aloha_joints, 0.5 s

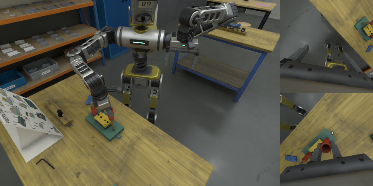R joints 85 18 -78 65 -87 94 108, 528 -65 184, -11 19 -98, 87 49 0, 30. L joints -22 133 49 107 133 -94 45, 354 237 390, 0 0 -100, 0 -100 0, 110. Torso joints 477. Base. Camera 1007 169 776, -73 -13 -67, -19 98 1
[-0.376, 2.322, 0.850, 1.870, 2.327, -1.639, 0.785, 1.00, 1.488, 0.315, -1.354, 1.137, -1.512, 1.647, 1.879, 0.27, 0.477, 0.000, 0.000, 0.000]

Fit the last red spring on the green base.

[-0.375, 2.322, 0.850, 1.870, 2.327, -1.639, 0.786, 1.00, 1.435, 0.318, -1.376, 1.140, -1.541, 1.593, 1.867, 0.00, 0.477, 0.000, 0.000, 0.000]
